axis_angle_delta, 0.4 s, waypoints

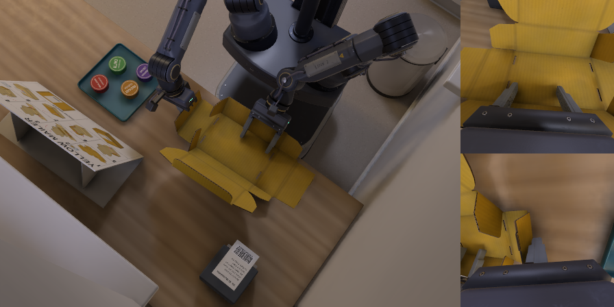R 503 -140 32, 3 27 -96, -3 -96 -28, 0. L 459 91 18, 72 -1 -69, -2 -100 0, 80. Base. Camera 1006 248 1513, -30 -13 -95, -53 85 5

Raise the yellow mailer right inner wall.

right position: -0.1 1.7 2.7; rotation: -0.01 -0.96 -0.28 5.0; gripper: 0.0
left position: -0.1 0.2 -1.1; rotation: 0.29 0.92 -0.27 1.3
base: 0.0 0.0 0.0
